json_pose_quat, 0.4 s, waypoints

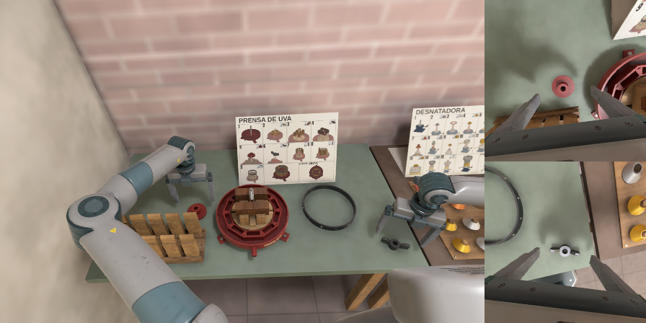R 412 -331 71, 0 0 -100, -50 -87 0, 128. L 682 356 95, 0 0 -100, -13 -99 0, 128. Base. Camera 30 228 925, 70 -7 -71, -15 -99 -5
{"right": {"position": [0.412, -0.331, 0.071], "rotation": [0.002, 0.966, -0.259, 0.001], "gripper": 0.128}, "left": {"position": [0.682, 0.356, 0.095], "rotation": [0.002, 0.998, -0.064, 0.000], "gripper": 0.128}, "base": [0.000, 0.000, 0.000]}

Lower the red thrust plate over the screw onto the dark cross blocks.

{"left": {"position": [0.681, 0.363, 0.061], "rotation": [0.000, 0.998, -0.064, 0.001]}, "base": [0.000, 0.000, 0.001]}
